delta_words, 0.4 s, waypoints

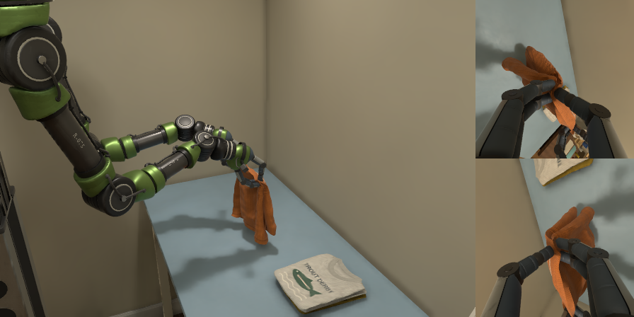R 47 617 1247, 51 84 19, -82 54 -19, 2, tips 0 -9 141, 12 9 145, -12 11 145. L -12 616 1391, 61 79 -7, 78 -62 -10, 0, tips 0 7 141, 12 -8 144, -12 -8 144. Base. Camera 1693, -1 39 92, 100 3 0

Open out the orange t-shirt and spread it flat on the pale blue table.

R left 2 up 1 away 3 tipaway 0 close 2t500517491i500483492m500483492 L left 2 away 3 tipaway 0 open 1t500483490i500515493m500515493 B500500500
